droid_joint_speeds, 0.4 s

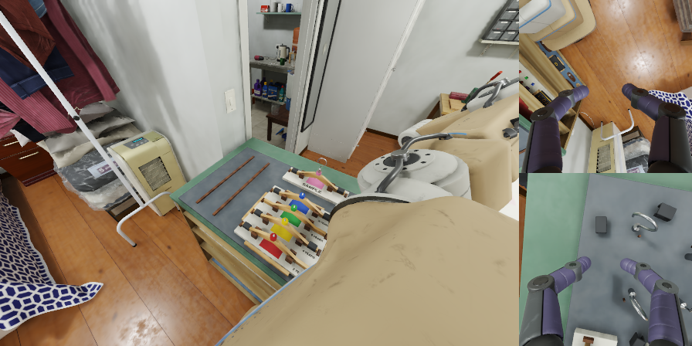R joints 55 115 -111 84 -50 4 -41, -76 -723 107, -29 -13 -95, -25 97 -6, 36, tips 0 -27 146, 0 27 146. L joints 111 33 -110 108 -77 14 50, 374 248 228, -1 0 -100, 39 92 0, 41, tips 0 29 146, 0 -29 146. Torso joints 634. Base. Head -48 43. Camera 68 -64 649, 49 -55 -68, -75 -67 0

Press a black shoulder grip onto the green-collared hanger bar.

[-0.02, -0.52, -0.59, -0.62, 0.28, 0.31, 0.05, 0.71, 0.000, 0.000, 0.000, 0.000, 0.000, 0.000, 0.00, 0.01, 0.00, 0.01, 0.00, 0.00, 0.00, 0.67, 0.000, 0.000, 0.000, 0.000, 0.000, 0.000, 0.000, 0.000, 0.000, 0.000, 0.00, 0.00]
